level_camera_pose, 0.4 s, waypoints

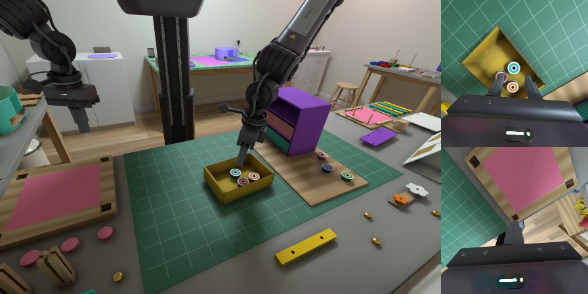R -375 294 506, 0 100 0, -100 0 6, 0. L 84 370 499, -14 99 4, 28 0 96, 45. Base. Camera 455, 3 56 83, 100 -5 0
R406573377500600500400500506000 L521593375486599504528500596045 B500500500

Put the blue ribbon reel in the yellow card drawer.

R406573376 L560592375491600503530500595062
